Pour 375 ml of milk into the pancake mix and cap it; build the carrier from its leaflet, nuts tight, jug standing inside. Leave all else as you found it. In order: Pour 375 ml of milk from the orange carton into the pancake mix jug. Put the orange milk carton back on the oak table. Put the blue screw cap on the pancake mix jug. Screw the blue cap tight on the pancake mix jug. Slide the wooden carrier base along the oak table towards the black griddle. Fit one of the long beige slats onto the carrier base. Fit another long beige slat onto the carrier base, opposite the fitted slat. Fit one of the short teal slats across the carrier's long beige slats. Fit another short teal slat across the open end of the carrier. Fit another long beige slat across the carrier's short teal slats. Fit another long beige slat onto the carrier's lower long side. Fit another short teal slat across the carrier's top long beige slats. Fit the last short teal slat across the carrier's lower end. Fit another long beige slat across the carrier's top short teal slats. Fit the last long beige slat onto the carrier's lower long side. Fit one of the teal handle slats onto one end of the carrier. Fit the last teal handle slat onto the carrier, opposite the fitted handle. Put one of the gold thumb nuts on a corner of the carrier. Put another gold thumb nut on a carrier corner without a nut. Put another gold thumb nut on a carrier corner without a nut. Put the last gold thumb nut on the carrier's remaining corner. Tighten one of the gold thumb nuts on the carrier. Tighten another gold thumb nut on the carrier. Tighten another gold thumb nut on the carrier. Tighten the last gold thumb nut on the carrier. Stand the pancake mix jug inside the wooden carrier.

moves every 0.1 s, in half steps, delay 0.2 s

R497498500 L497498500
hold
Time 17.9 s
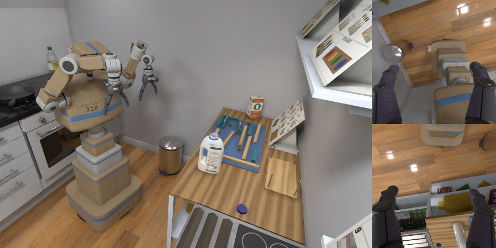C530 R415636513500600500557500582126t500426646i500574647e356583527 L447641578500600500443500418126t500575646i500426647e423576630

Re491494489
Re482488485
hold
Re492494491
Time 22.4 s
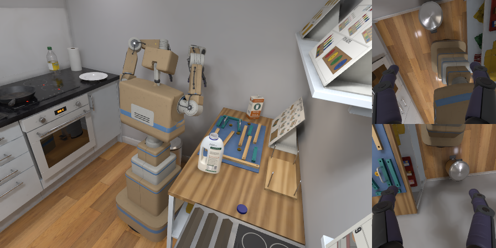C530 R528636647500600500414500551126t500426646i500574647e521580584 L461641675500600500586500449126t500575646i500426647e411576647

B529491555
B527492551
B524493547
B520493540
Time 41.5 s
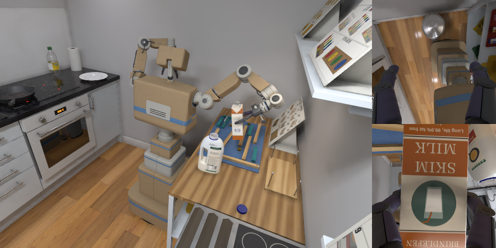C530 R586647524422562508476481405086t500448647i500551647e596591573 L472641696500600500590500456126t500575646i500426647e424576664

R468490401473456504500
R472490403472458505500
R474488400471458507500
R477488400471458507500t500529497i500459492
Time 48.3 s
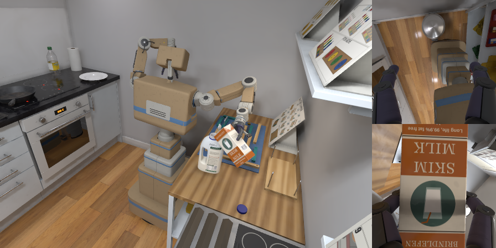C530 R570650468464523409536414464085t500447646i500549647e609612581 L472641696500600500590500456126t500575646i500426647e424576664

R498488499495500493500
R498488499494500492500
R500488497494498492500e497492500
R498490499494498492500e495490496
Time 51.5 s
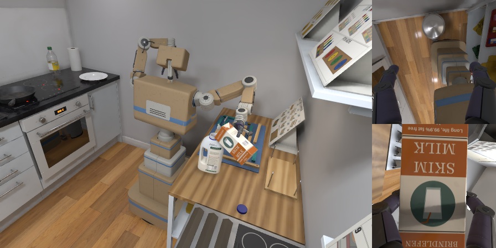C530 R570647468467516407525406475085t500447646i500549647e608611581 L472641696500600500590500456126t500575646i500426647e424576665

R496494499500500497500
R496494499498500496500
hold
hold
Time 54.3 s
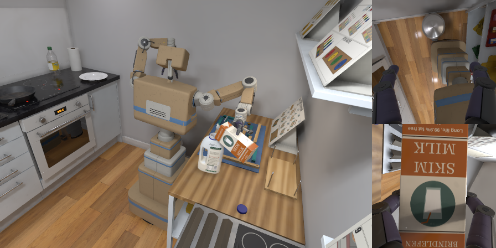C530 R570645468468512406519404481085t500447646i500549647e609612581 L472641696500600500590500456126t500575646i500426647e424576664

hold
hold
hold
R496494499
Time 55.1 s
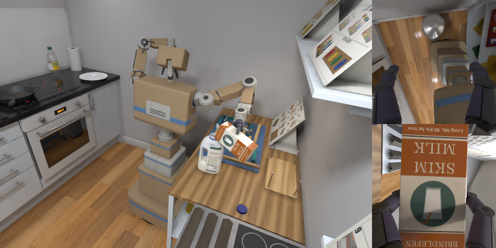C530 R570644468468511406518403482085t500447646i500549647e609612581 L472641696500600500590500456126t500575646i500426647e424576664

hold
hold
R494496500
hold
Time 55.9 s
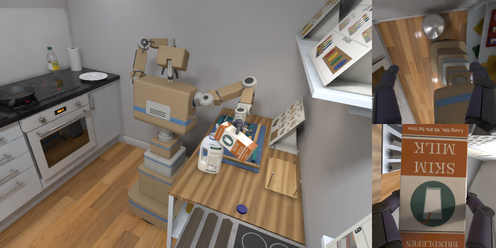C530 R570644468468511406518403482085t500447646i500549647e609612581 L472641696500600500590500456126t500575646i500426647e424576664

hold
hold
hold
hold
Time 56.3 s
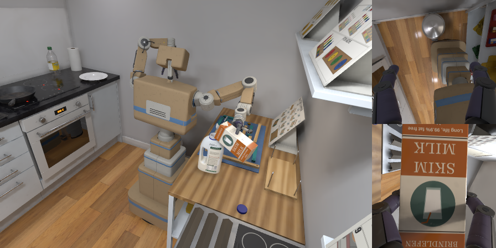C530 R570644468468511406518403482085t500447646i500549647e609612581 L472641696500600500590500456126t500575646i500426647e424576664

hold
hold
hold
R498492499498500496500
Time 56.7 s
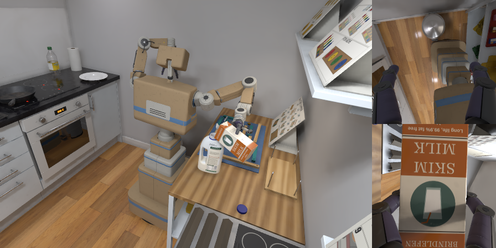C530 R570644468468511406518403482085t500447646i500549647e609612581 L472641696500600500590500456126t500575646i500426647e424576664

R498490499495500493500e496492499
R498490499495500493500e494490495
R498494499497500495500e495490496
R498494499497500497500e498496496
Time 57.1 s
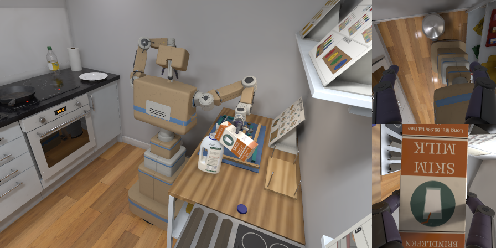C530 R570643468468511406515402484085t500447646i500549647e609611581 L472641696500600500590500456126t500575646i500426647e424576664

R498496499497500497500
R496494499
hold
R494496500
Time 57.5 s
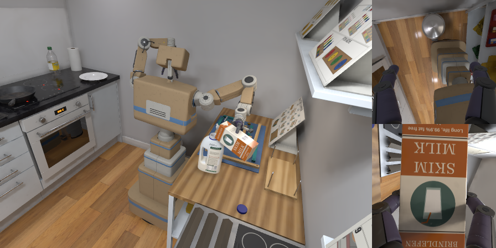C530 R570643468469509406514402486085t500447646i500549647e608610580 L472641696500600500590500456126t500575646i500426647e424576665

hold
hold
hold
hold
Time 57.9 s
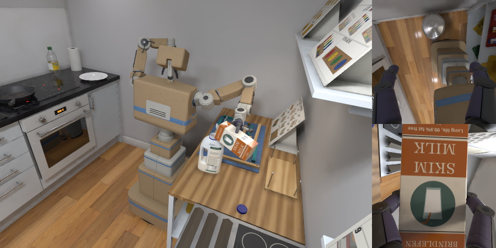C530 R570643468469509406514402486085t500447646i500549647e608610580 L472641696500600500590500456126t500575646i500426647e424576665

R494496500
hold
hold
hold
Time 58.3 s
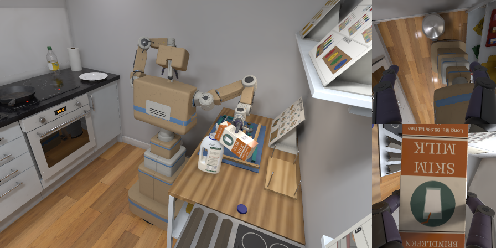C530 R569643468469509406514402486085t500447646i500549647e608610580 L472641696500600500590500456126t500575646i500426647e424576665

hold
R497494500
R497496500500500500500
R494500500505500504500
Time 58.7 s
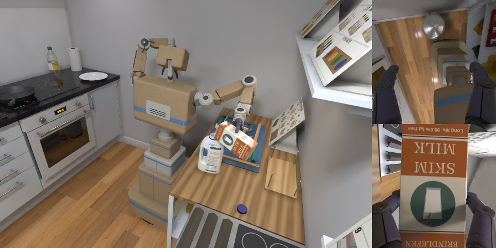C530 R569643469469509406514402486085t500447646i500549647e608610580 L472641696500600500590500456126t500575646i500426647e424576665

R493504502511500509500
R493506502513500513500
R496508502516500516500
R497512500517500517500
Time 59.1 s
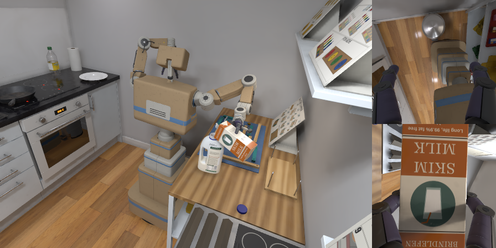C530 R569644469468512406518403481085t500447646i500549647e607609581 L472641696500600500590500456126t500575646i500426647e424576665

R498512499519500518500
R500510497517500517500e496494499
R500508497515500513500e500502503
R500502497508500506500
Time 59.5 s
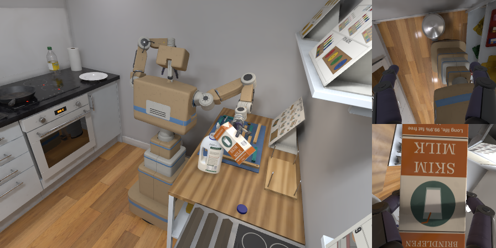C530 R569647469466520408531410469085t500447646i500549647e606606580 L472641696500600500590500456126t500575646i500426647e424576665

hold
hold
hold
hold
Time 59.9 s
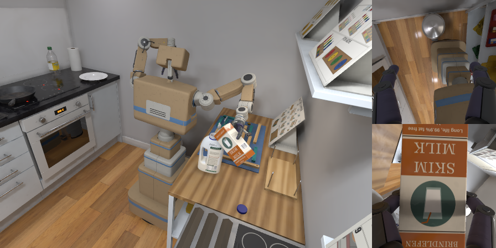C530 R569649469465523409535413465085t500447646i500549647e606606580 L472641696500600500590500456126t500575646i500426647e424576665

hold
hold
hold
hold
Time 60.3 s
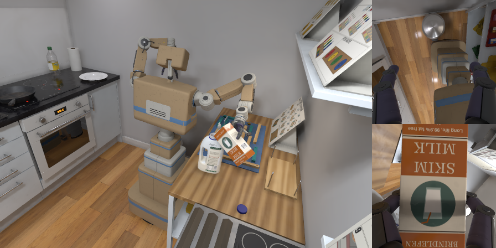C530 R569649469465523409535413465085t500447646i500549647e606606580 L472641696500600500590500456126t500575646i500426647e424576665

R502494504503506503500
R507492511506512505500
R510490516508518506500
R513492522511522509500
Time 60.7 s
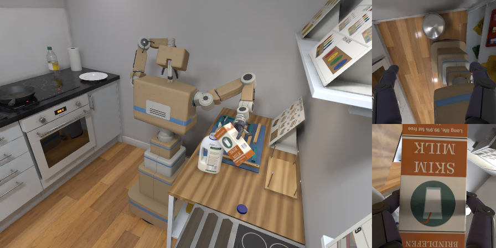C530 R570648470462524411535414462085t500447646i500549647e606606580 L472641696500600500590500456126t500575646i500426647e424576665

R522494539515528510500
R528496560518532513500
R532498577521536512500
R533500585522538511500
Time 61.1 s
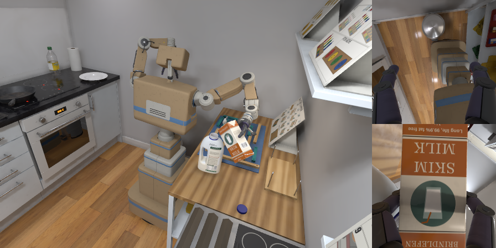C530 R574648476446528421534421449085t500447646i500549647e605606584 L472641696500600500590500456126t500575646i500426647e424576665

R532502587524538509500
R527502586523538506500
R526504584525538505500
R526504584525538505500
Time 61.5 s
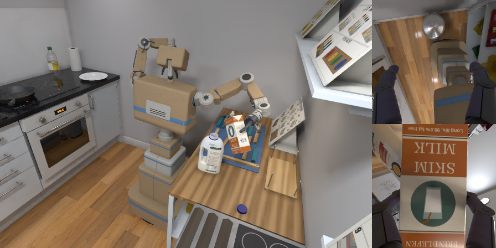C530 R580649495425534443524434429085t500447646i500549647e605608589 L472641696500600500590500456126t500575646i500426647e424576665

R525504586526538503500
R523502587526540501500
R520502585524538499500
R520504585525538498500
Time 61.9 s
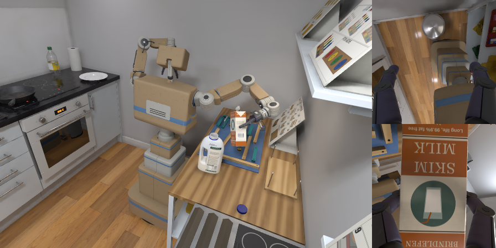C530 R586650514413539471505448415085t500447646i500549647e607611589 L472641696500600500590500456126t500575646i500426647e424576665

R521504588527538496500
R519502589525538495500
R517500585518532497500e486468476
R517502579513528497500e467434452
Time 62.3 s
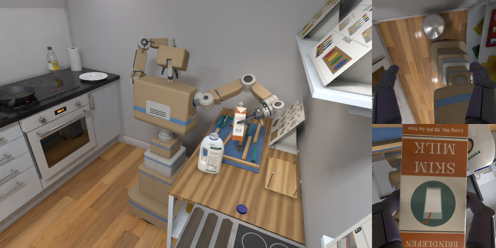C530 R591652533410543501482464408085t500447646i500549647e607609585 L472641696500600500590500456126t500575646i500426647e424576665

R515502578510524498500e445406404
R515500578508524496500e438412375
R516498581507524495500e455452392
R519498589508526494500
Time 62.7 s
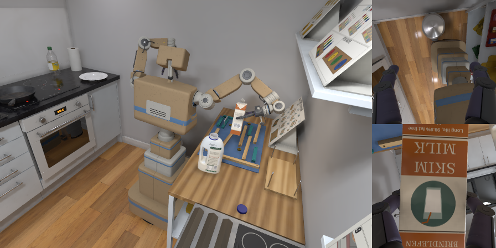C530 R595653550412543521465473410085t500447646i500549647e600596575 L472641696500600500590500456126t500575646i500426647e424576664

R521500593508528494500e479500410
R521500593509528495500e484518395
R521500590509526495500e494534398
R521498588509526492500e505550413
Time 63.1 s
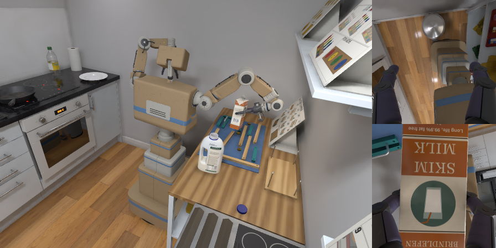C530 R600654569419545538449478417085t500447646i500549647e593590556 L472641696500600500590500456126t500575646i500426647e424576664

R521498590509528492500
R522498592508526494500
R524498590508526494500
R524500590506526492500
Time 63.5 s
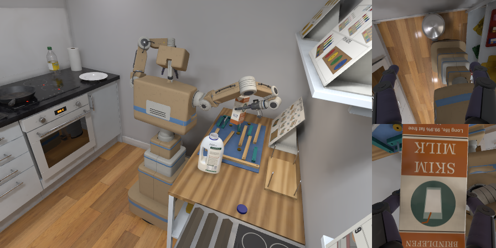C530 R605655588429545554434485426085t500448646i500549647e593599538 L472641696500600500590500456126t500575646i500426647e424576664

R523498587506524492500e533612470
R525498591506524492500e528590492
R530498593506522492500
R532498589505518494500
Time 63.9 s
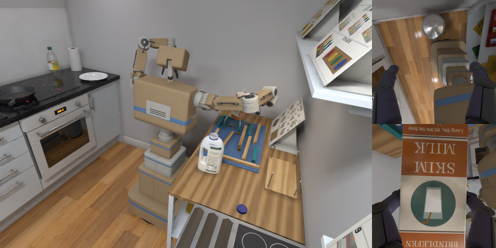C530 R610656606441546567422491438085t500448646i500550647e599621528 L472641696500600500590500456126t500575646i500426647e424576664

R536500588504516495500
R541502589503516497500e546550573
R544504584503516497500e550570596
R542508577503514497500e539558600
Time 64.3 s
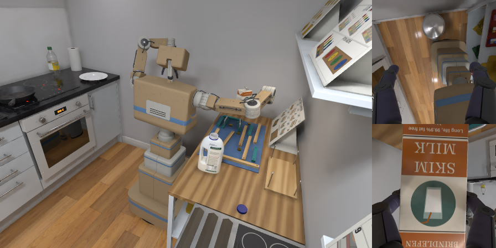C530 R618657625451546574415495447085t500448646i500550647e606631534 L472641696500600500590500456126t500575646i500426647e424576665

R541504576502510494500e529520590
R547512571501512496500e518500578
R554514569501514496500e511488574
R563520565501514496500e511480577
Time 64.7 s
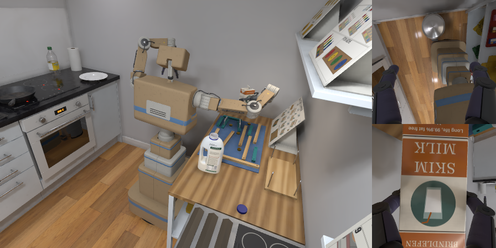C530 R628660641458545579411496455085t500448646i500550647e614641553 L472641696500600500590500456126t500575646i500426647e424576664

R566524558501514496500e504472579 Le507500501
R573530550501516496500e500468584
R571532543503516497500e495474587
R568540531501516496500
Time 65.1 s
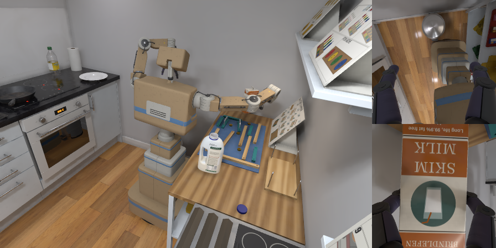C530 R641666654466545582407498463085t500448646i500550647e616637568 L472641696500600500590500456126t500575646i500426647e424577664

R557536522501514496500
R538538514500514497500
R521534510500512497500
R507532504500508497500
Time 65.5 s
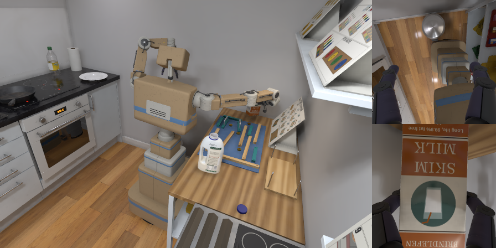C530 R654675660474545585404499472085t500448646i500550647e615635583 L472641696500600500590500456126t500575646i500426647e424576664

R500528500
R496522499
R494514498
R494508498
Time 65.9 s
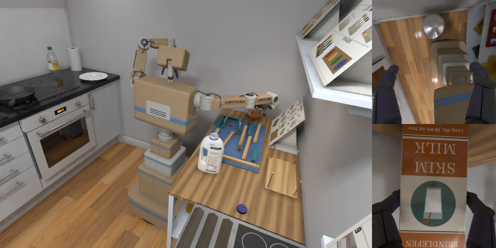C530 R657682661479546586403500476085t500448646i500550647e614640585 L472641696500600500590500456126t500575646i500426647e424576664

R494506498
hold
hold
hold
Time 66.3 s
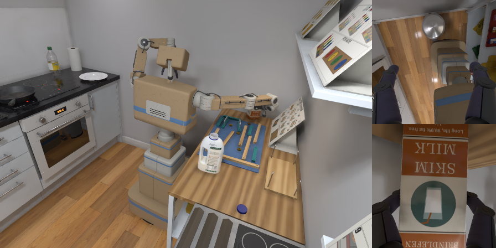C530 R657684661479545587403500476085t500448646i500550647e614641585 L472641696500600500590500456126t500575646i500426647e424576664

R494506500499500502500t500518500i500474498
R496504499t500503500i500495500
Rt500498500i500502500
R494502498t500496500i500503500
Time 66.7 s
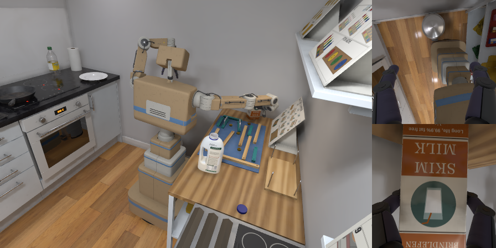C530 R657684661479545587403500476086t500448646i500550647e614642585 L472641696500600500590500456126t500575646i500426647e424576664

R494500495t500493500i500506501
R496494489t500489499i500512500
R499484476t500492500i500510500
R504476461t500496500i500505500
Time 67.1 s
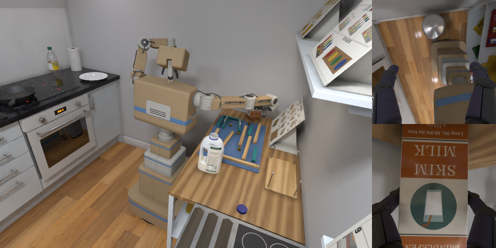C530 R657685661478545586403499476098t500442646i500556647e614642585 L472641696500600500590500456126t500575646i500426647e424576664

R507470448i500501500
R506468443t500501500
R508466441
R507470448
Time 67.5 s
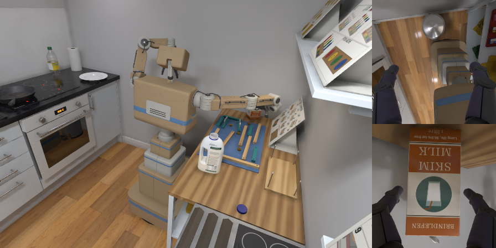C530 R659681652479546586403499477111t500435646i500563647e615639580 L472641696500600500590500456126t500575646i500426647e424576664

R501480467
hold
hold
hold
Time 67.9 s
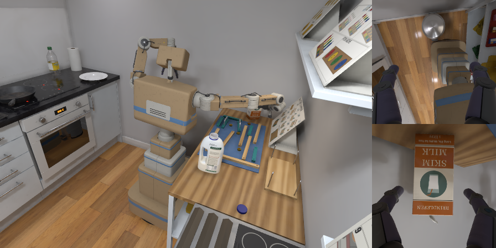C530 R661676644479546586403499476111t500436646i500563647e616636574 L472641696500600500590500456126t500575646i500426647e424576664

R496492499 L497494497
R496482499501500498500e500490494 L497486497e506486500
R496468499e499476486 L497472497e504472498
R494456498e499464486 L494460498e504460498
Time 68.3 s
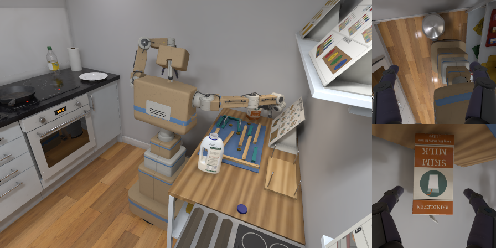C530 R661676644478545586403499476111t500436646i500563647e616636574 L472640696500600500590500456126t500575646i500426647e424576664

R494446498e498456490 L494448498e511456493
R496442499e498452493 L496444499e515454489
R496444499e498454499 L498448499e512454492
R496448499e499456502 L498450499e509456495
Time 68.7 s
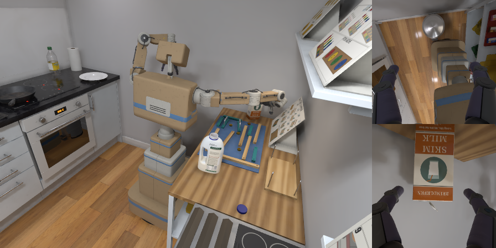C530 R661667644479545587403500476111t500436646i500563647e615628570 L472631695500600500590500456126t500575646i500426647e424569663

R496452499e499458502 L497454500e508458496
R496452499e499458502 L496454499e508458496
R496452499e499458504 L497456497e507458498
R496454499e499460504 L497456497e506458500
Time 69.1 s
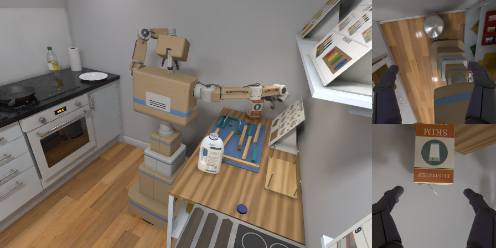C530 R661657644479545587403500476111t500436646i500563647e615618569 L472621696500600500590500456126t500575646i500426647e425559661

R496454499e499460504 L496456499e507458498
R496456499e500460503 L497456500e506458500
R496452499e500458503 L497454500e507456498
R494452498e500458503 L496454499e507456498
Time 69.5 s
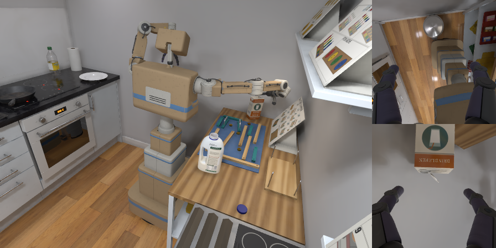C530 R661648644479545587403500476111t500436646i500563647e615610569 L472612696500600500590500456126t500575646i500426647e426550660

R494454498e500460503 L497458497e503456500
R496468499e500468503 L497472497e498464509
R496482499 L496484499e499478507
hold
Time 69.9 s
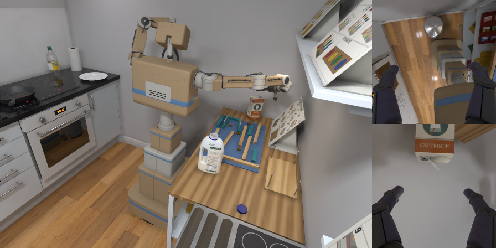C530 R661639644479545587403500476111t500436646i500563647e615601568 L472604696500600500590500456126t500575646i500426647e425541660

hold
hold
hold
hold
